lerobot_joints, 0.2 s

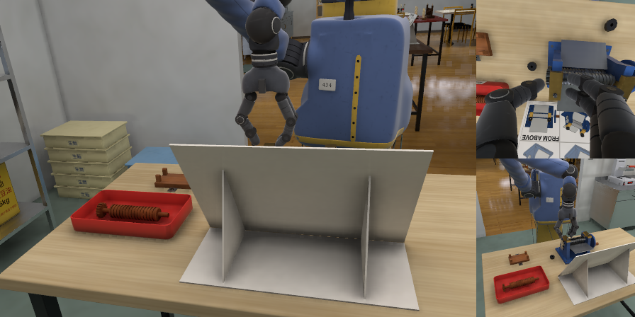R joints 135 19 -122 102 -66 37 66, 742 -48 168, 1 1 -100, -21 98 0, 40, tips 0 -32 176, 15 30 178, -15 30 178. Torso joints 448. Camera 1589 312 492, -82 -43 -38, -44 89 -7
{"j1.pos": 134.8, "j2.pos": 19.5, "j3.pos": -122.2, "j4.pos": 102.0, "j5.pos": -66.1, "j6.pos": 36.8, "j7.pos": 66.4, "grip.pos": 26, "thumb_x.pos": 0.0, "thumb_y.pos": -32.0, "thumb_z.pos": 176.2, "index_x.pos": 15.2, "index_y.pos": 30.5, "index_z.pos": 178.0, "middle_x.pos": -15.2, "middle_y.pos": 30.5, "middle_z.pos": 178.1, "t1.pos": 448.0}

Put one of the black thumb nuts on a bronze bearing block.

{"j1.pos": 137.7, "j2.pos": 19.3, "j3.pos": -124.8, "j4.pos": 101.3, "j5.pos": -64.9, "j6.pos": 39.3, "j7.pos": 53.5, "grip.pos": 26, "thumb_x.pos": 0.0, "thumb_y.pos": -32.2, "thumb_z.pos": 176.1, "index_x.pos": 15.2, "index_y.pos": 30.6, "index_z.pos": 178.0, "middle_x.pos": -15.2, "middle_y.pos": 30.9, "middle_z.pos": 178.0, "t1.pos": 448.1}
